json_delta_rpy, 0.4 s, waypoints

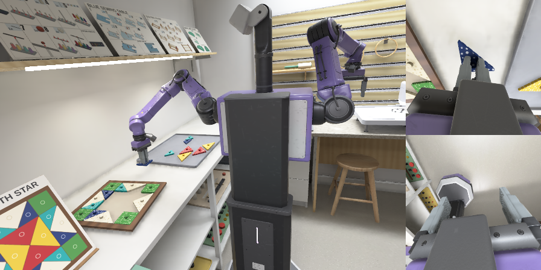R 475 -346 323, 0 0 -100, 0 -100 0, 94. L 45 648 77, 0 0 -100, 98 -17 0, 13. Base. Camera -834 -142 564, 86 41 -32, 40 -91 -11

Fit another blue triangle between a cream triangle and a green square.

{"right": {"position": {"x": -0.3, "y": 0.1, "z": 0.1}}, "left": {"position": {"x": -134.3, "y": -61.5, "z": -1.2}, "rotation": {"roll": -0.2, "pitch": 0.3, "yaw": 3.8}, "grip": 0.00}, "base": {"forward": -0.1, "left": 0.0, "turn_left": 0.0}}
